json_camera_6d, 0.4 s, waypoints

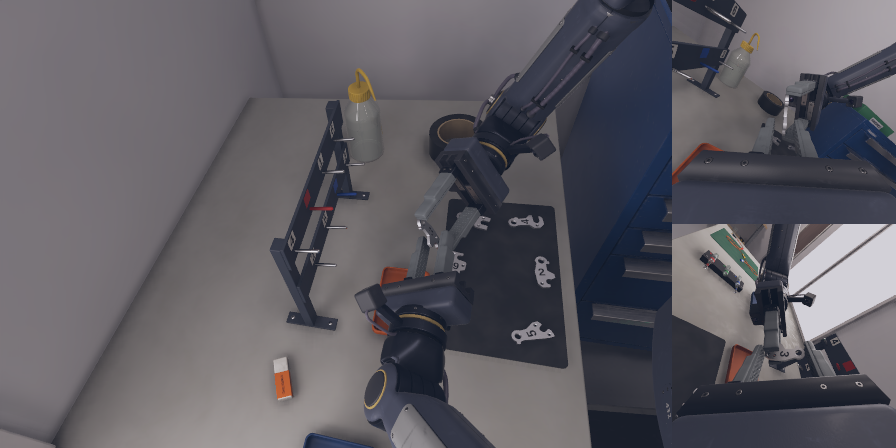R 141 4 581, -60 76 -26, -62 -64 -46, 58. L 138 28 588, 29 -74 61, 73 -24 -64, 26. Camera 631, -15 -61 -78
{"right": {"position": [0.141, 0.004, 0.581], "rotation": [0.513, 0.112, -0.851, -0.618, -0.640, -0.457], "gripper": 0.058}, "left": {"position": [0.138, 0.028, 0.588], "rotation": [-0.624, -0.627, -0.467, 0.726, -0.243, -0.643], "gripper": 0.026}}

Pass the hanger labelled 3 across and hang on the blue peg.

{"right": {"position": [0.141, 0.004, 0.581], "rotation": [0.510, 0.113, -0.853, -0.616, -0.644, -0.454], "gripper": 0.052}, "left": {"position": [0.138, 0.028, 0.588], "rotation": [-0.623, -0.626, -0.470, 0.727, -0.241, -0.642], "gripper": 0.000}}
